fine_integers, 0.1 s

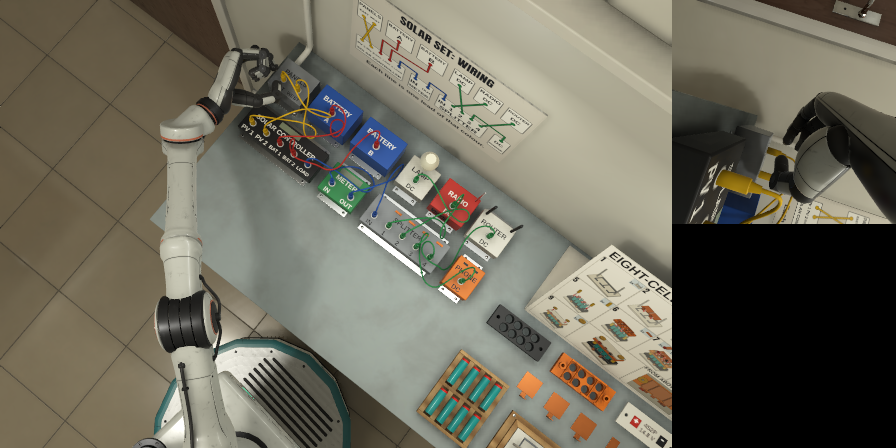R 755 583 88, 80 -48 -36, 53 85 6, 9, tips 24 45 155, 25 89 157, 9 62 105, -14 57 94, -30 55 85. Base. Camera 441 90 1404, 12 11 -99, 72 -70 1
75479,58301,8809,5754,18607,-3160,944,2444,4468,15483,2476,8904,15663,906,6180,10541,-1397,5683,9361,-3021,5529,8452,0,0,0

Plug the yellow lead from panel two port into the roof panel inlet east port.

74949,58629,11367,5839,18527,-3017,906,2453,4476,15483,2491,8857,15690,899,6211,10564,-1394,5695,9321,-2989,5530,8424,-22,12,0
